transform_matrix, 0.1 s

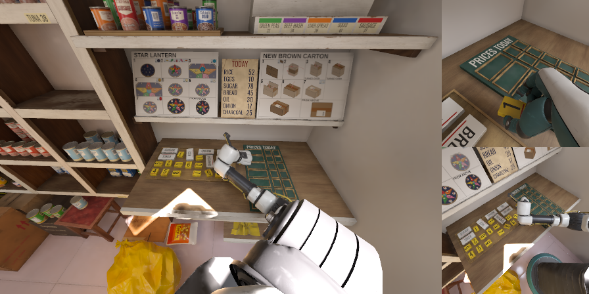R 392 -567 60, 39 -26 -89, -53 -85 2, 17, tips 15 25 124, 15 69 125, 6 45 63, -10 42 56, -22 41 51. Base. Head -45 40. Camera 51 -66 660, 54 -54 -65, -71 -71 0
matrix: 0.756 -0.528 0.386 0.392 -0.461 -0.849 -0.259 -0.567 0.465 0.018 -0.885 0.060; gripper: 0.017; thumb: 0.015 0.025 0.124; index: 0.015 0.069 0.125; middle: 0.006 0.045 0.063; ring: -0.010 0.042 0.056; little: -0.022 0.041 0.051
base: 0.000 0.000 0.000
head: -0.785 0.699

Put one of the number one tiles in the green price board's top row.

matrix: 0.756 -0.528 0.386 0.392 -0.461 -0.849 -0.259 -0.566 0.464 0.018 -0.886 0.061; gripper: 0.002; thumb: 0.016 0.036 0.122; index: 0.016 0.058 0.123; little: -0.021 0.041 0.052
base: 0.004 -0.004 -0.044
